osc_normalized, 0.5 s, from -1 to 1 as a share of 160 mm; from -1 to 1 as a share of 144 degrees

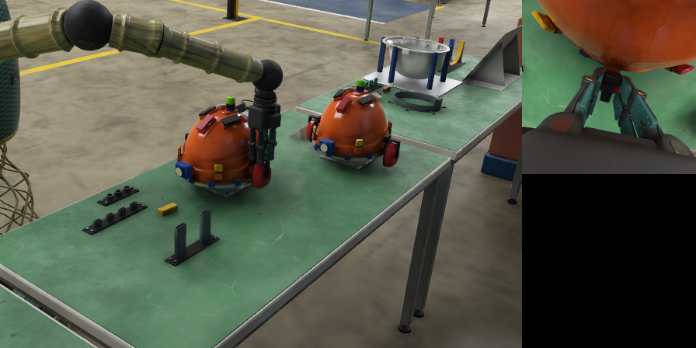R 968 -220 145, -1 -1 -100, 66 76 -1, 28. Base. Camera 949 -1878 875, 1 90 -43, 100 1 5

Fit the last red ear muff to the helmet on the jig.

[0.003, -0.005, -0.062, 0.000, 0.000, 0.000, 1.00, 0.000, 0.000, 0.000]
